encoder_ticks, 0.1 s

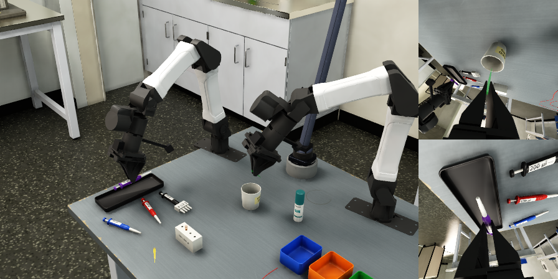R joints -5 10 110 34 91 6, 437 -334 919, 44 -6 -89, 20 98 3, 12. L joints 58 -4 114 36 97 31, 253 -6 982, 42 -41 -81, 46 87 -21, 6. Camera 1185 632 1713, -66 -57 -49, -65 76 -2
1986,2161,3294,2434,3084,2122,12,2704,1998,3340,2453,3157,2403,6

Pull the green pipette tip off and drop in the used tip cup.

1986,2161,3294,2434,3084,2122,2,2704,2000,3343,2446,3157,2403,0
